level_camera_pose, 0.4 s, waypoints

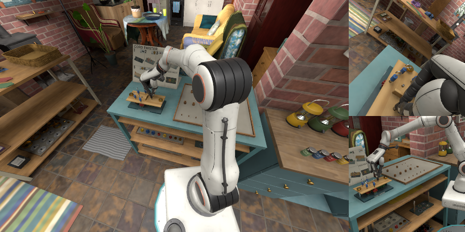R -160 521 613, -4 100 2, -96 -4 27, 0, tips 21 56 177, 24 72 178, 9 62 98, -14 58 88, -30 57 79. Base. Head -6 51. Camera 645, 0 78 62, 100 0 0
R460630403496600502404496527000t500500500i500500500m500500500r500500500l500500500 B500500500 E500500

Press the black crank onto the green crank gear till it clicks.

R460632403496600501404496527000t501507498i501496498m500500503r500500502l500500501
